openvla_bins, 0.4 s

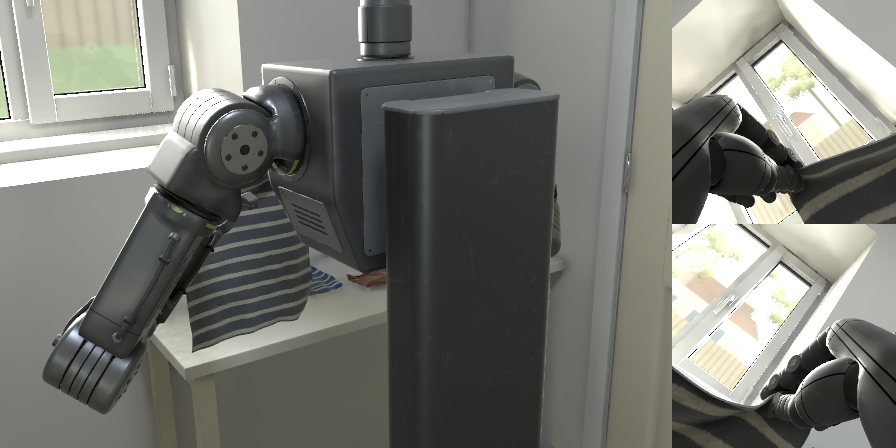R -79 -135 1334, -61 18 77, -28 -96 0, 0, tips 13 34 105, 20 41 105, 4 41 106, -11 39 102, -23 40 92. L -256 -98 1229, -37 13 92, 18 98 -6, 0, tips 12 -36 105, 18 -44 106, 2 -39 106, -11 -38 102, -24 -40 92. Base. Camera 1420, -3 -96 -29

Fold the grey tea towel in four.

141 144 115 139 125 137 0 128 128 128 128 128 128 128 128 128 128 128 128 128 128 128 139 144 113 142 126 133 0 128 128 128 128 128 128 128 128 128 128 128 128 128 128 128 128 128 128
